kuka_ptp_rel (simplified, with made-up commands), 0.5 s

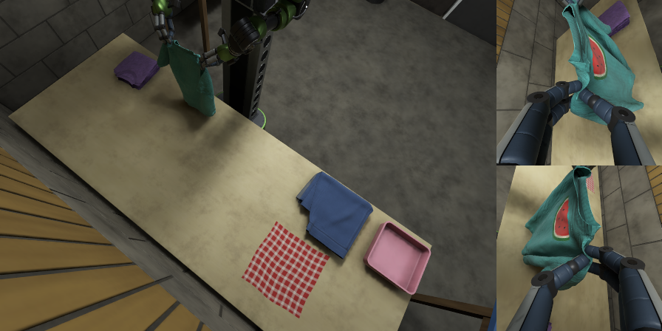R joints 5 -36 143 27 -111 -26, 291 -97 358, 51 63 -58, 71 8 70, 0, tips 0 5 142, 12 16 146, -12 14 143. L joints 1 -35 143 27 -111 -24, 293 87 362, 49 -65 -58, -70 10 -71, 0, tips 0 7 146, 12 -5 147, -12 -4 148. Torso joints 837. Base. Camera 780 592 1113, -33 -15 -93, -60 79 8

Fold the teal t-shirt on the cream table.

R: PTP_REL {A1 3.77, A2 -0.01, A3 1.33, A4 2.47, A5 -1.03, A6 -3.61}
R: GRIP(0.3)
L: PTP_REL {A1 3.75, A2 0.03, A3 1.05, A4 2.64, A5 -0.72, A6 -3.60}
